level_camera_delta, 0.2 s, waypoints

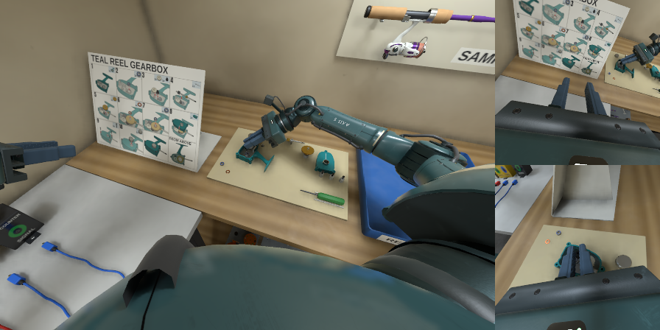R 1 420 468, -81 58 -5, -7 0 100, 9. L -340 233 242, 22 57 79, 96 0 -27, 30. Base. Head -20 49. Camera 474, 0 75 66, 100 0 0

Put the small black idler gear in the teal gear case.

R500505500500500500498 L500500500 B500500500
